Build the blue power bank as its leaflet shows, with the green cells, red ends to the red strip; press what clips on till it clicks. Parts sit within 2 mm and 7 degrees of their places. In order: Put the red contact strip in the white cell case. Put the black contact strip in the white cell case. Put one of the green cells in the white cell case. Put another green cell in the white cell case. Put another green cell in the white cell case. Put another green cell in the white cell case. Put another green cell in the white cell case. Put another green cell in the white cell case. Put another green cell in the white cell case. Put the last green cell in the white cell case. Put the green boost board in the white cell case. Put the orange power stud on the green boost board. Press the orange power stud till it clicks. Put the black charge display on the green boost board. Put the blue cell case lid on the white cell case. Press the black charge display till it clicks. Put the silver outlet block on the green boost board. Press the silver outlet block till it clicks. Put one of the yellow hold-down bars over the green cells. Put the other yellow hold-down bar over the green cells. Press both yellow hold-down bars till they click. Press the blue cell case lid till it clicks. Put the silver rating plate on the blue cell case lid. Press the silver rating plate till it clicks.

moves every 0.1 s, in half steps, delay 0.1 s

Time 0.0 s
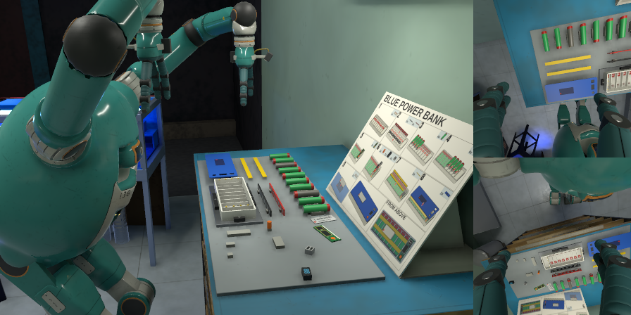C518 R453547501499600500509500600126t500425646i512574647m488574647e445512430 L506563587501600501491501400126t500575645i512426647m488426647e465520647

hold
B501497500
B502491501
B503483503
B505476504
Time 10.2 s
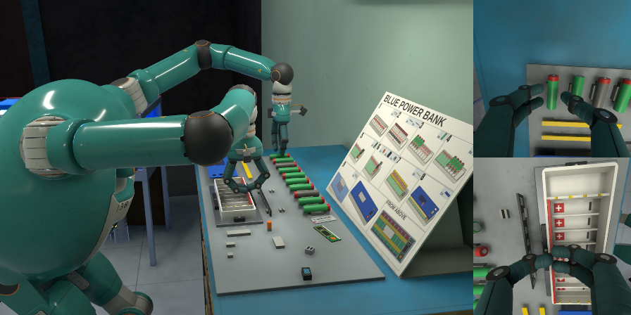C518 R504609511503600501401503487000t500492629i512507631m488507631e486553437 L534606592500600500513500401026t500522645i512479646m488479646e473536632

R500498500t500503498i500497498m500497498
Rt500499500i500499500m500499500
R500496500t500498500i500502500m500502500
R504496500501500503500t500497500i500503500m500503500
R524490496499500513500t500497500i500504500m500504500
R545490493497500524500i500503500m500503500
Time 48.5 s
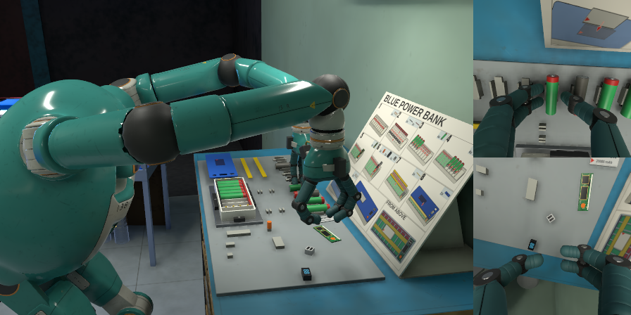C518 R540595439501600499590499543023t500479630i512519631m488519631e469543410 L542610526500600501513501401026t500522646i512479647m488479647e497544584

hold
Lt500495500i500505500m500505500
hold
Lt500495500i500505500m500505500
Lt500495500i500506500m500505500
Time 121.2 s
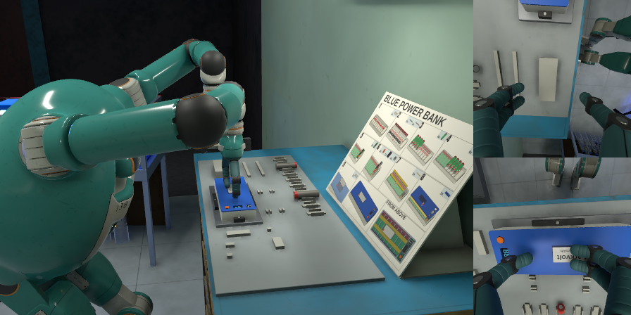C518 R496607507501600495487505599052t500463634i512533633m488533633e484545435 L484594568501600501401501487086t500552646i512449647m488449647e465536639

Ri500505505m500505505
R502518494t500499501i500509508m500509508
R502502494t500497503i500510509m500510509
R502480494496502502500i500511508m500511508
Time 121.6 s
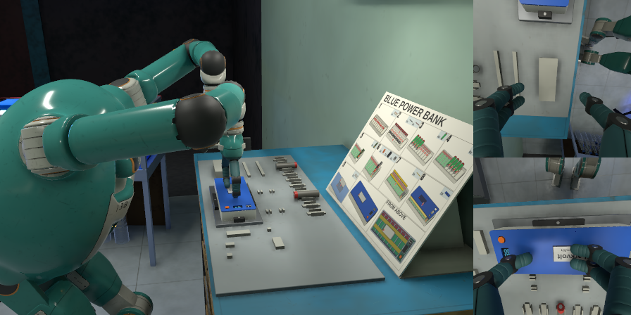C518 R496606506500600494487506599056t500462635i512535637m488535637e484544435 L484594568501600501401501487086t500552646i512449647m488449647e465536639

R503440492502502501500i500510506m500510506
R502400489507500500500t500500501i500503501m500503501 L500498500
R499402487509500501500i500496497m500497497
R499430487508500503500m500494497
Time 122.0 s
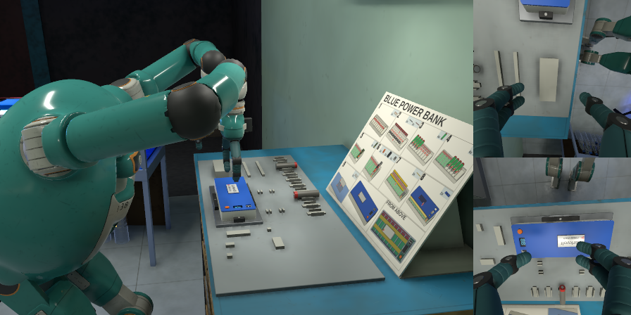C518 R496589504500600499487501599065t500461638i512542641m488542641e480538431 L484594568501600501401501487086t500552646i512449647m488449647e465536639

R502464494i500496497m500496497e488478490
R501488498e494486498
Re500500500
hold
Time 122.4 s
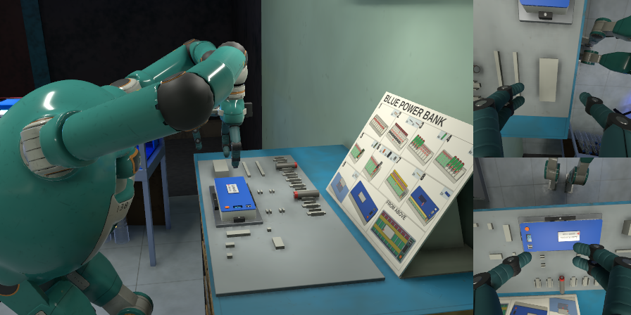C518 R496584503499600500487499599060t500461638i512538639m488538639e479535430 L485594568501600501401501487086t500552646i512449647m488449647e465536639

hold
hold
hold
hold
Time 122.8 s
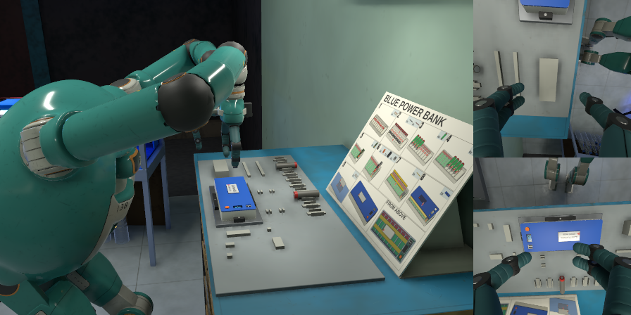C518 R496584503499600500487499599060t500461638i512538639m488538639e479535430 L485594568501600501401501487086t500552646i512449647m488449647e465536639

hold
hold
hold
hold
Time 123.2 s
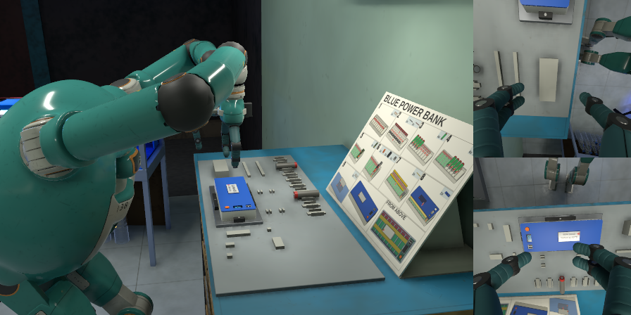C518 R496585503499600500487499599060t500461638i512538639m488538639e479535430 L485594568501600501401501487086t500552646i512449647m488449647e465536639

done
